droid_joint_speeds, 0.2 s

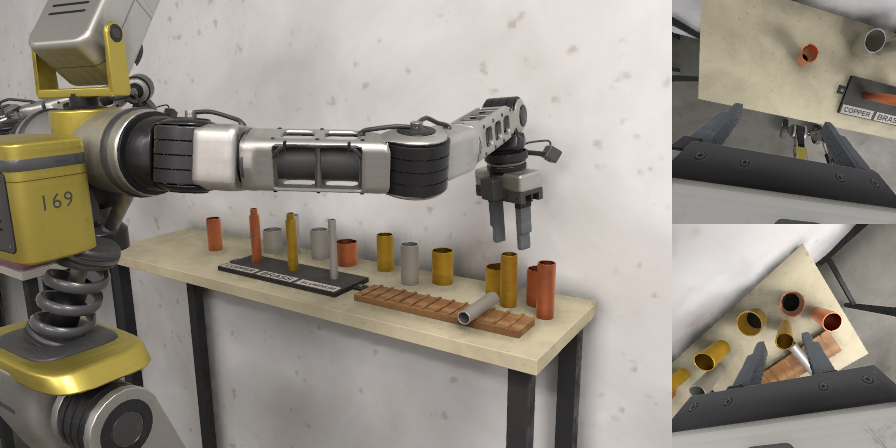R joints 81 63 -72 69 -101 93 -150, 506 -488 122, 10 -5 -99, -44 -90 0, 50. L joints 101 73 -84 120 -86 96 -134, 389 304 191, 18 0 -98, -2 -100 0, 110. Torso joints 413. Base. Camera -481 -879 393, 77 60 -22, 61 -79 -4

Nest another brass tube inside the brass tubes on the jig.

[-0.03, 0.00, 0.00, 0.00, 0.00, -0.03, 0.00, 0.55, 0.00, 0.00, 0.00, 0.00, 0.00, 0.00, 0.00, 0.00, 0.000, 0.000, 0.000, 0.00]
